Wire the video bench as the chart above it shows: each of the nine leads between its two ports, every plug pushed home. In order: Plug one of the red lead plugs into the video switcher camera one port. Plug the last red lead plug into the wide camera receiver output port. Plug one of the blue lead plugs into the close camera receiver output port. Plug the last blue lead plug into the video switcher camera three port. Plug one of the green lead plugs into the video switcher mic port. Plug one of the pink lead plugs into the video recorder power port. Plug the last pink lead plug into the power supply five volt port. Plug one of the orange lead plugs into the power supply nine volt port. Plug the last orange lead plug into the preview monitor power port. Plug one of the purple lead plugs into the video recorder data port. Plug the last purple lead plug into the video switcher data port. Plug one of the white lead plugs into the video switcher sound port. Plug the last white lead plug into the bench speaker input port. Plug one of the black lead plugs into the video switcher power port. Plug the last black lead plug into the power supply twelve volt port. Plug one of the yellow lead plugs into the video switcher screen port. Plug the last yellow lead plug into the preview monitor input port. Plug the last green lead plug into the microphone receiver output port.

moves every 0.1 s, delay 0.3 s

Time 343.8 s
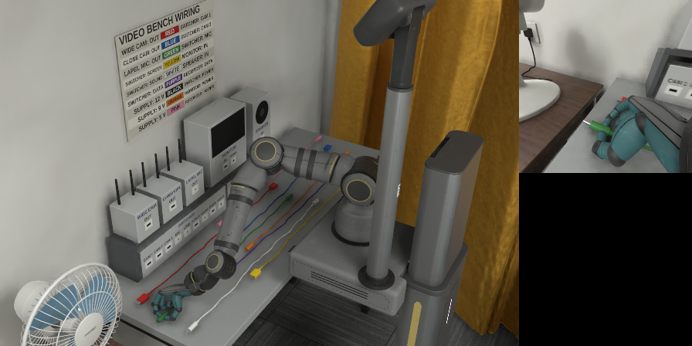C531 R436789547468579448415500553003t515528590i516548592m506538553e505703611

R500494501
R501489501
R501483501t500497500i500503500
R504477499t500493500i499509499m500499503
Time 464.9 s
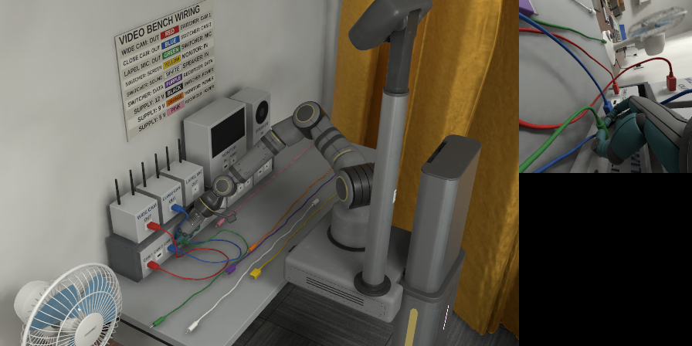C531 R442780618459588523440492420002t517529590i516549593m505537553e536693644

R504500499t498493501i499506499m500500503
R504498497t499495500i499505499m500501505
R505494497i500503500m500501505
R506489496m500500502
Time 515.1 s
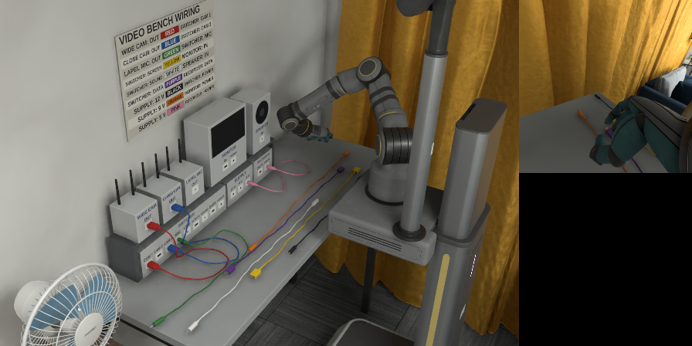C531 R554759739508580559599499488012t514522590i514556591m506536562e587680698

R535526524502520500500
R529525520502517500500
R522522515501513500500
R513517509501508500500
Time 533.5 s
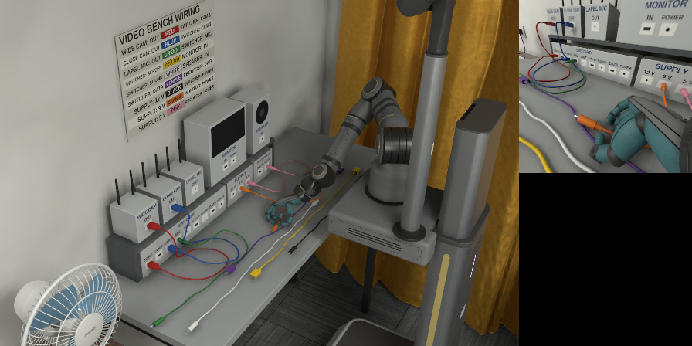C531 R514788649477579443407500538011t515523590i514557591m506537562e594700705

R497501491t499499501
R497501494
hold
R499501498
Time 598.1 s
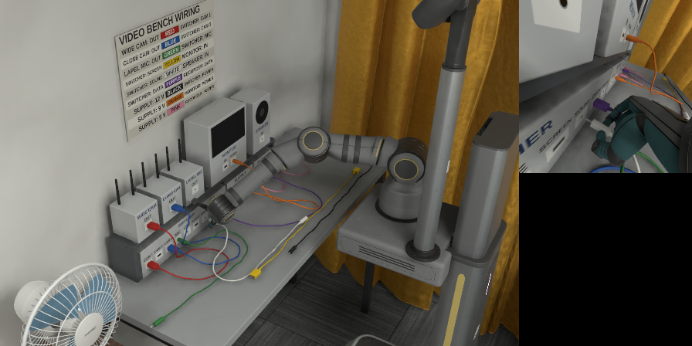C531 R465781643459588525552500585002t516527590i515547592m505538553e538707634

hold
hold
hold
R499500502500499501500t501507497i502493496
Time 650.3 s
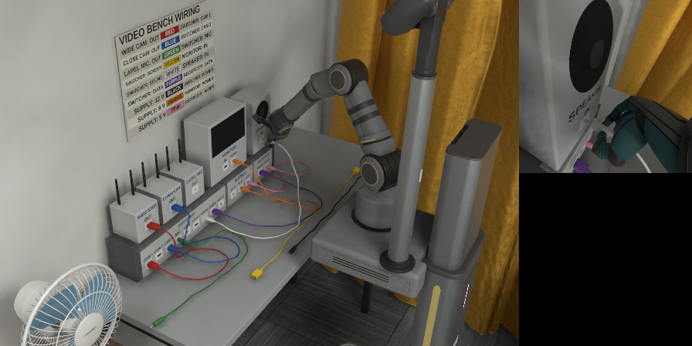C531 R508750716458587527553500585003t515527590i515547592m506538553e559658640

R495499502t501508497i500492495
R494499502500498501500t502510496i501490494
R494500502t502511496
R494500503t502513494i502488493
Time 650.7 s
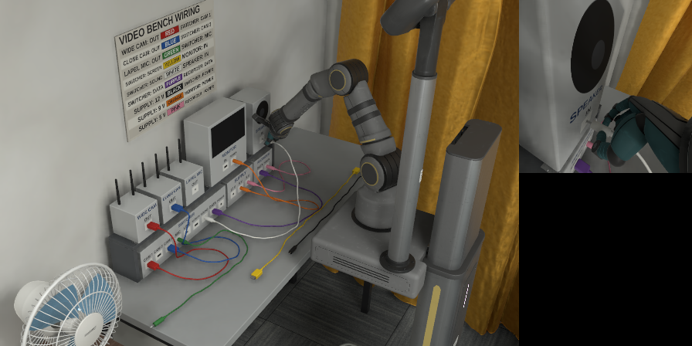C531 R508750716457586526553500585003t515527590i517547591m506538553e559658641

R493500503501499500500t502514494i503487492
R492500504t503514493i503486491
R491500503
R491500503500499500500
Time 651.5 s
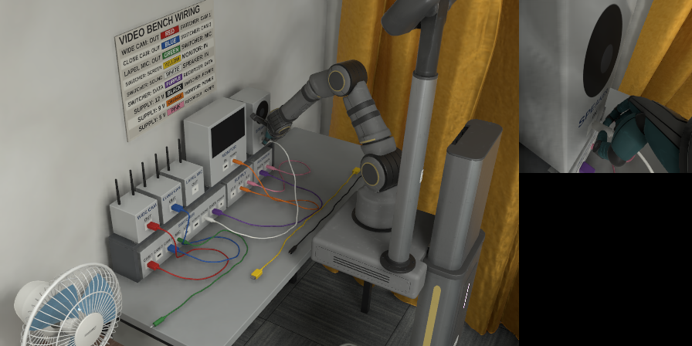C531 R506750717456586526551500586002t514528590i515547591m506538553e558659641

R496500501t502509496i502490494
R497500500t501503499i501496498
R498500499t500499500i499500500
R499500499t500499500i499501500
R501500498i500499500
R503497497i500500499
R505494497t500496500i500503499
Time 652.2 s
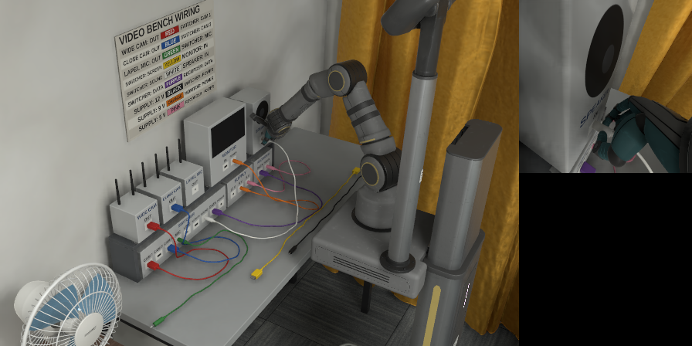C531 R505750717456586526551500586003t514527590i516548592m506538553e558659641

R508488495t500493500i499507499m500499504
R511482494t500495501i499508500m500499506
R514477491500498500500t500499500i499504500m500499506
R517475490500496501500m500500505
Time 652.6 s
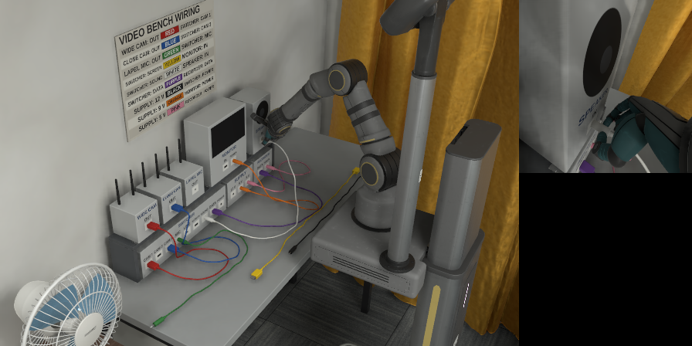C531 R506749716456586526550500586006t514526590i515550591m506538553e559658640

R522475488499492501500t500501500i500499500
R526477488499488501500
R530479486499484501500m500500501
R532481485500480502500
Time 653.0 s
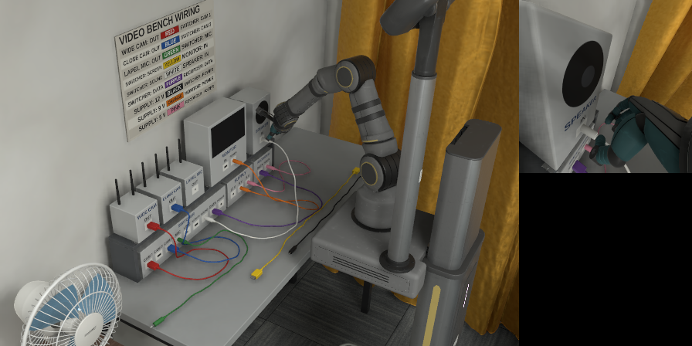C531 R510742714455586525549500587012t514522590i514557591m506537560e564653635

R532482484500478502500
R531484485499477502500
R527488487499477502500
R523493490499477502500
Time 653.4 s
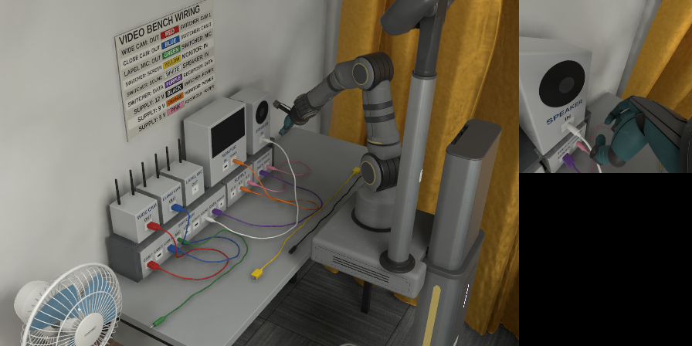C531 R520734708450585517533501595012t514522590i514556591m506537562e573647625

R517498494499477502500
R513502497499477502500
R509505499499476502500
R508506500499477502500
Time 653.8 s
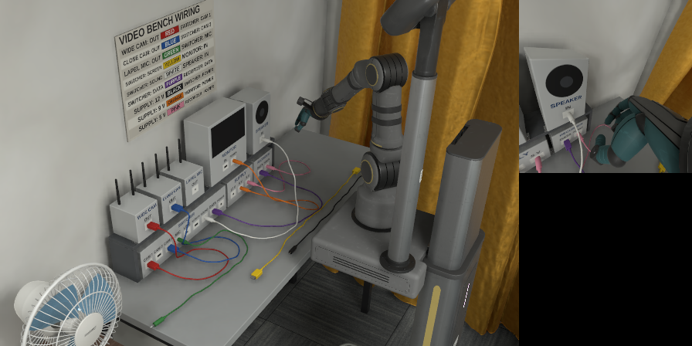C531 R530729703445584502505502600012t514522590i514556591m506537562e580645617

R507507500499477501500
R506506500499477501500
R506506500499477502500
R507507500499477502500
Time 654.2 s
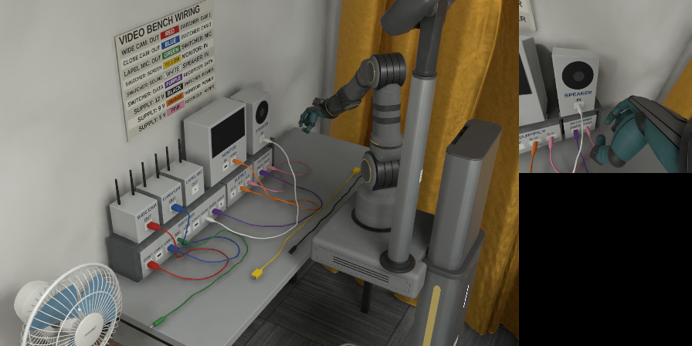C531 R534730701445582485477502597012t514522590i514556591m506537562e580646622

R510509498499477502500
R513511496500477502500
R518514493500477502500
R521517490499477502500
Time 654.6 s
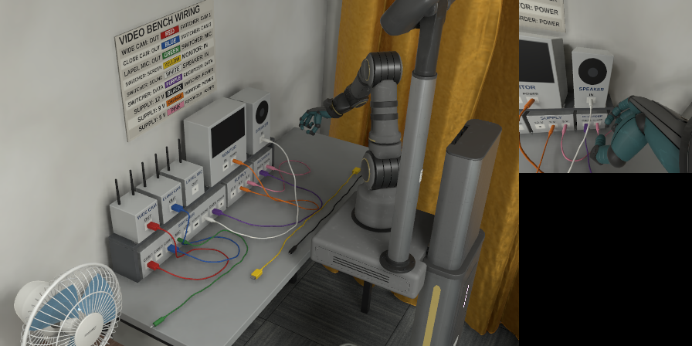C531 R536732701450581469451502587012t514522590i514556591m506537562e580649631

R522518489499479502500
R521516489499482502500
R516512492499486501500
R511508494499490501500
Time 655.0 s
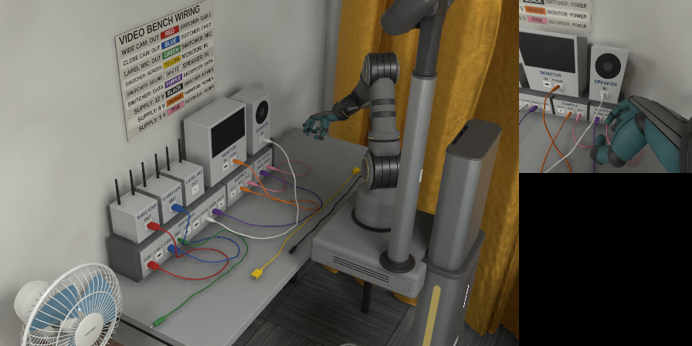C531 R543737698459580456428501570012t514522590i514556591m506537562e580653640

R506504497
R502502499500498500500
hold
hold
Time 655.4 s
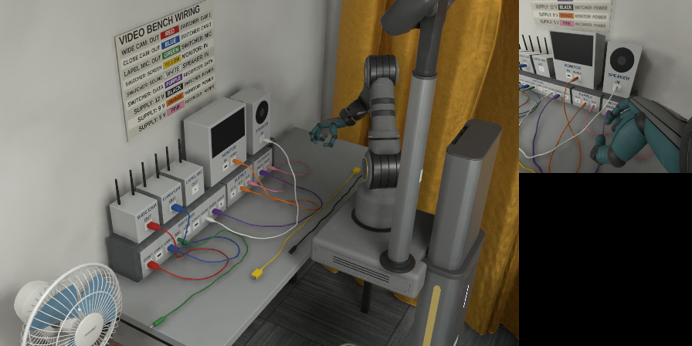C531 R549741694466579448416500555012t514522590i514556591m506537562e582657646

hold
R500500500
B497503500
B488511500
B476522500
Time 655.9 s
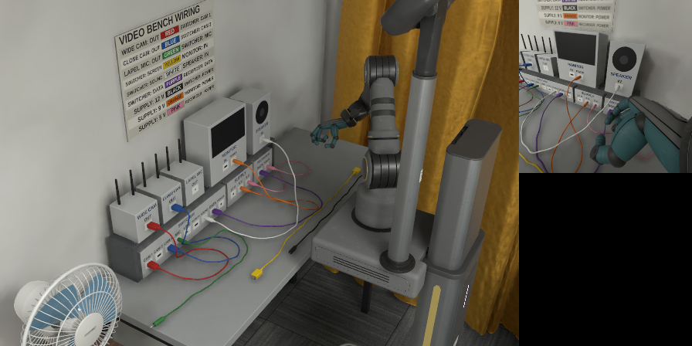C531 R550742694467579448415500553012t514522590i514556591m506537562e582657647

B466530500
B463533500
R500499499 B466531499
B474523499
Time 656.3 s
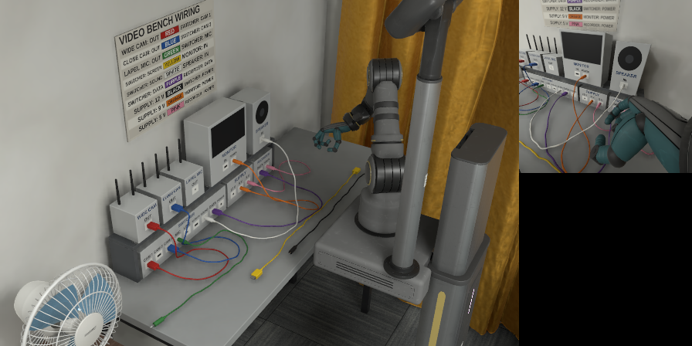C531 R552742686467579448415500553012t514522590i514556591m506537562e584657640

B486512500
hold
hold
hold
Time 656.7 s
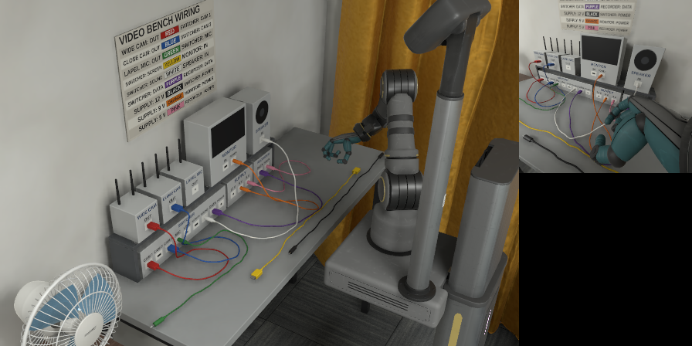C531 R557742668467579448416500554012t514522590i514556591m506537562e589657622

hold
hold
hold
R497503496
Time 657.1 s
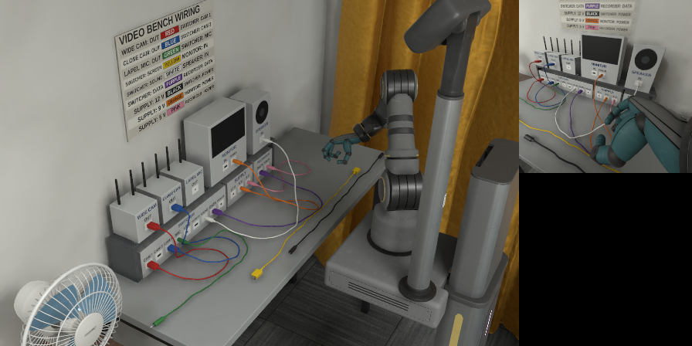C531 R557742668467579448416500553012t514522590i514556591m506537562e589657621

R494507491
R488513482
R482519474
R476525465
R472529460
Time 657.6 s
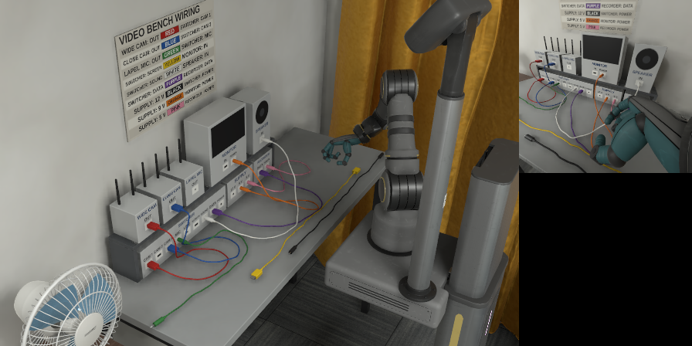C531 R556743667467579448416500554012t514522590i514556591m506537562e589657621

R469531458
R468531457
R469531457
R471532456
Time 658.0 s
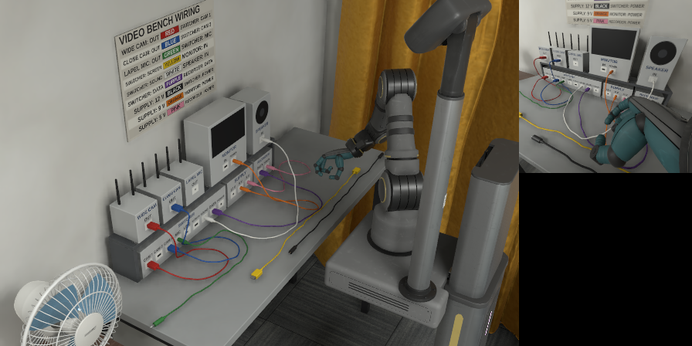C531 R549751656467579448416500554012t514522590i514556591m506537562e588656619

R474533457
R478534459
R483531467
R488527475
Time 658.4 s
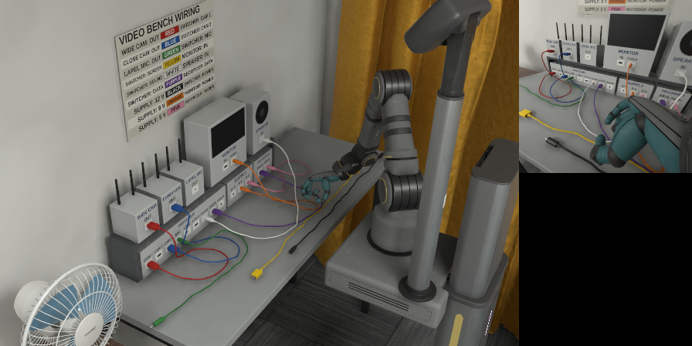C531 R538762641467579448416500553012t514522590i514556591m506537562e584657620

R492520485
R496513493
R498507498
hold
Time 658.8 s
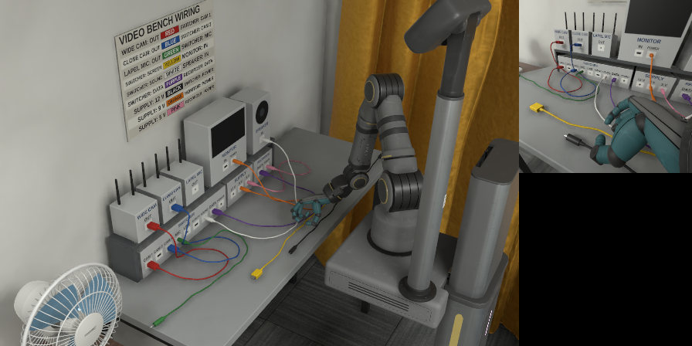C531 R531773628467579448415500553012t514522590i514556591m506537562e581662626

hold
hold
hold
hold
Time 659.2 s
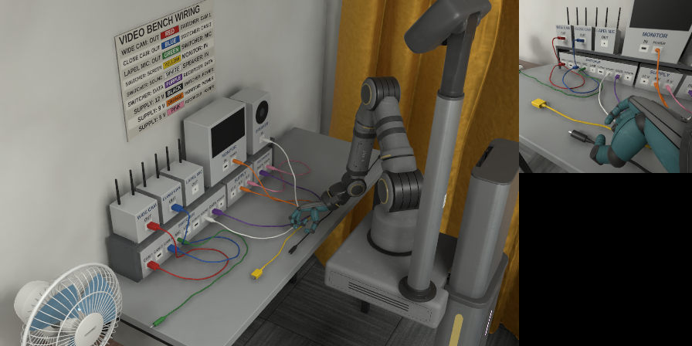C531 R530777626467579448415500553012t514522590i514556591m506537562e580665629

hold
R500499501
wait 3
R498502498
R497504495
R494509491
R492513487
R490516485
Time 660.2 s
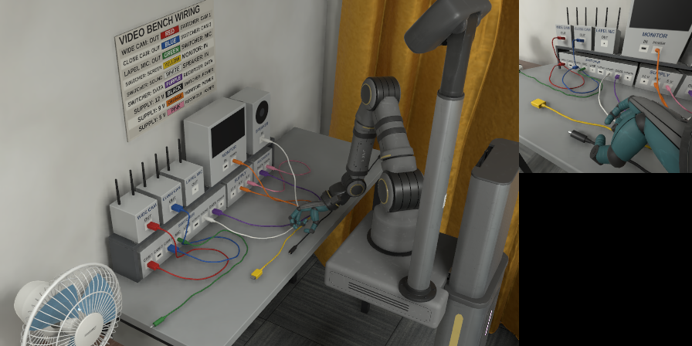C531 R530777626467579448415500553012t514522590i514556591m506537562e580665629

R490516484500499500500
R492515487
R494513490
R496512494
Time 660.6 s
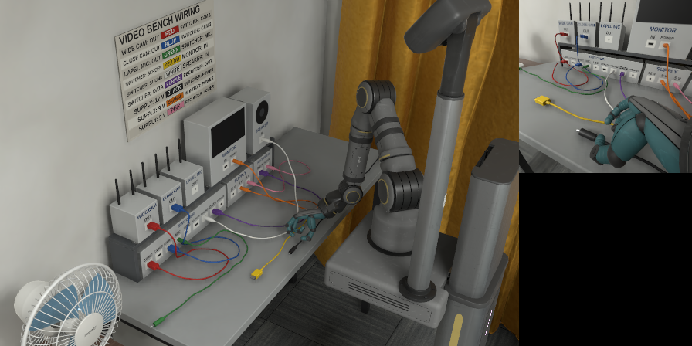C531 R527782622467579448415500553012t514522590i514556591m506537562e577669632

R497510496
R498508498
R499505499
hold
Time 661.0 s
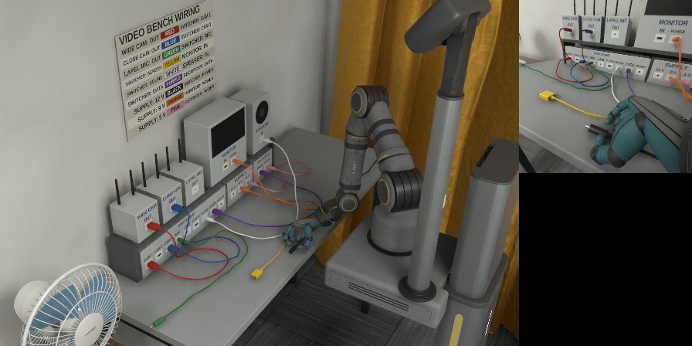C531 R525787618467579448415500553012t514522590i514556591m506537562e574674635

R500501500
hold
Rt501505500i501495500
hold
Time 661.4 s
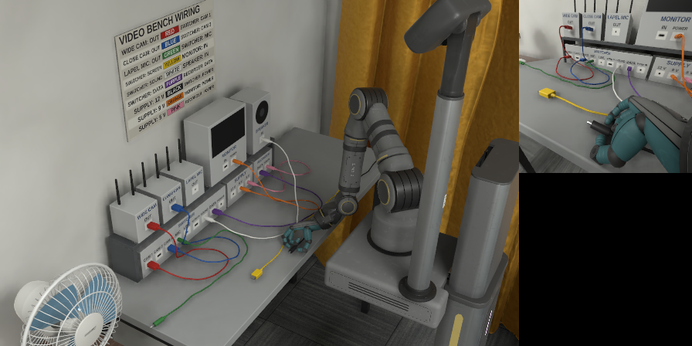C531 R525788618467579448415500553012t514522590i514556591m506537562e573676636

Ri501495500
Ri500495500
Ri500495500
Rt500497500i500497500
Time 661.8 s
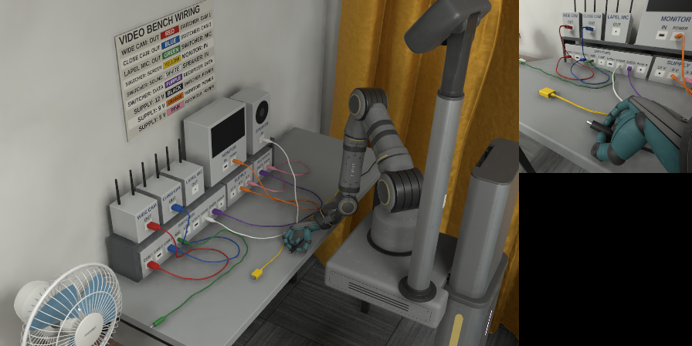C531 R525788618468579448415500553006t514526590i515552591m506537562e573676636

Rt500501499i500498499
Rt501506497i501496497m500500498
Rt501509496i502493496m500500497
hold
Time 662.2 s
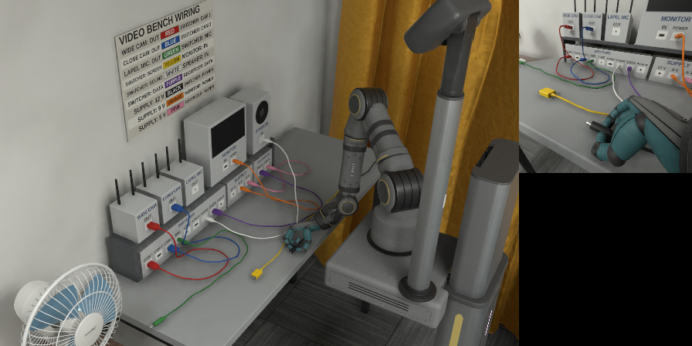C531 R525788618468579448415500553005t515525590i515548592m506537562e573676636

Rt501507498i501493497m500500497
Rt500504499i499496498
Rt500503499i499497499m500500497
hold
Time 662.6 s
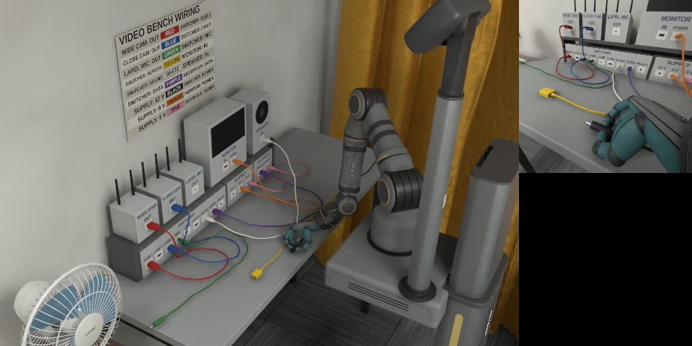C531 R525788618468579448415500553002t515528589i517547591m506537559e573676636

Rm500500497
hold
R500499500
R500497500
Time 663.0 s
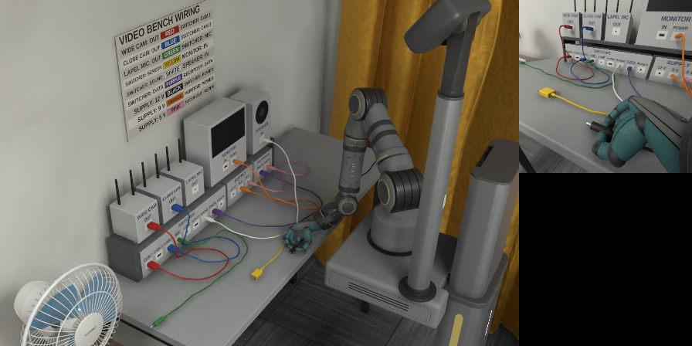C531 R525788618468579448415500553002t514527590i515548592m506537556e573676636

R499493499
R498488498
R494483492500501500500
R488479484
R480476472500502500500
